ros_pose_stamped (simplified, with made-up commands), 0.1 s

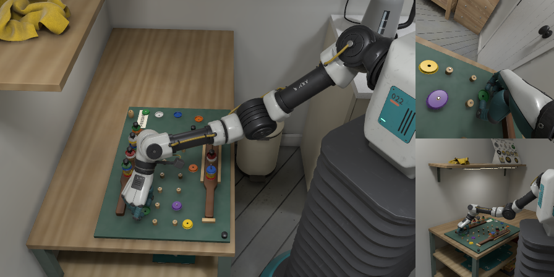R 557 -376 17, 1 0 -100, 80 60 1, 14, tips 17 25 107, 17 66 108, 7 44 71, -10 40 63, -21 39 56. Base. Camera 769 324 1048, -37 -60 -71, -85 53 0
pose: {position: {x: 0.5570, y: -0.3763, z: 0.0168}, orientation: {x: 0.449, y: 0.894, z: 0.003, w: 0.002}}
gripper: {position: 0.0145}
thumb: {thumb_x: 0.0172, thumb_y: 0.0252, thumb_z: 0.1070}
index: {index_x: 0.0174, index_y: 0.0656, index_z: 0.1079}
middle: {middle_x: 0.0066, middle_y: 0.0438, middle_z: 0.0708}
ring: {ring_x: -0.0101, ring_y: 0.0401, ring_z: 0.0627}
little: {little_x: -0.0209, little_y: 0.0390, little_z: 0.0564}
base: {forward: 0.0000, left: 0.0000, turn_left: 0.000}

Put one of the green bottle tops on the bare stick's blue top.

pose: {position: {x: 0.5386, y: -0.3768, z: 0.0386}, orientation: {x: 0.417, y: 0.909, z: 0.003, w: 0.001}}
gripper: {position: 0.0000}
thumb: {thumb_x: 0.0168, thumb_y: 0.0272, thumb_z: 0.1056}
index: {index_x: 0.0185, index_y: 0.0604, index_z: 0.1057}
middle: {middle_x: 0.0066, middle_y: 0.0438, middle_z: 0.0685}
ring: {ring_x: -0.0101, ring_y: 0.0402, ring_z: 0.0603}
little: {little_x: -0.0209, little_y: 0.0390, little_z: 0.0544}
